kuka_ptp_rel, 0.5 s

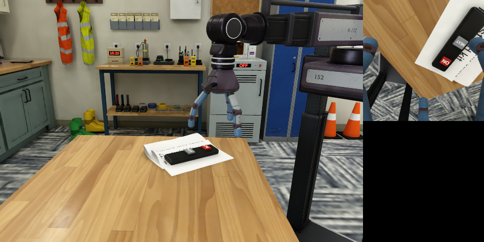R joints 15 62 62 0 -90 90, 594 -146 1026, 0 0 -100, -25 -97 0, 138, tips 0 -77 147, 67 39 147, -67 38 147. Torso joints 792. Camera 1148 289 1260, -65 -69 -31, -73 68 1

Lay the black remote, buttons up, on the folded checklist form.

PTP_REL {A1 -6.98, A2 -11.7, A3 -11.7, A4 0.02, A5 0.00, A6 6.98}
GRIP(142.1)
SET_thumb({thumb_x 0.0, thumb_y 0.0, thumb_z 0.1})
